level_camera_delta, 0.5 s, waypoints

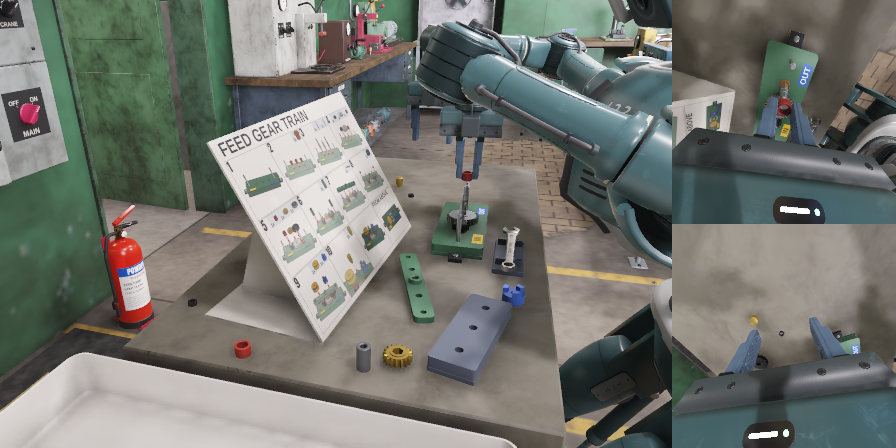R 216 287 1182, 0 100 0, 89 0 -45, 68. L 246 303 959, 0 100 0, 96 0 -27, 19. Base. Camera 1274, -1 39 92, 100 2 0

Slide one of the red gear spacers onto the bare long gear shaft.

L501519502500503500482 B500500500
